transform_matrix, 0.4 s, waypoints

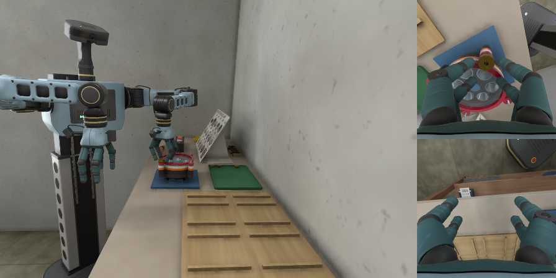R 501 -163 162, 2 0 -100, -66 75 -1, 87, tips 19 -52 131, 19 52 131, -19 52 131, -19 -52 131. L 417 142 122, 0 0 -100, -94 -33 0, 35, tips 19 25 131, 19 -26 131, -19 -25 131, -19 25 131. Base. Camera 1146 -446 422, -62 75 -23, 76 65 5
right matrix: -0.751 -0.660 0.015 0.501 -0.660 0.751 0.005 -0.163 -0.015 -0.006 -1.000 0.162; gripper: 0.087; thumb: 0.019 -0.052 0.131; index: 0.019 0.052 0.131; middle: -0.019 0.052 0.131; ring: -0.019 -0.052 0.131
left matrix: 0.335 -0.942 0.000 0.417 -0.942 -0.335 0.003 0.142 -0.003 -0.001 -1.000 0.122; gripper: 0.035; thumb: 0.019 0.025 0.131; index: 0.019 -0.026 0.131; middle: -0.019 -0.025 0.131; ring: -0.019 0.025 0.131
base: 0.000 0.000 0.000

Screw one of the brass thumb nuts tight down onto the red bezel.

right matrix: -0.751 -0.660 0.015 0.501 -0.660 0.751 0.006 -0.164 -0.015 -0.006 -1.000 0.162; gripper: 0.088; ring: -0.019 -0.052 0.132
left matrix: 0.997 -0.073 0.004 0.405 -0.073 -0.997 0.003 0.125 0.004 -0.004 -1.000 0.123
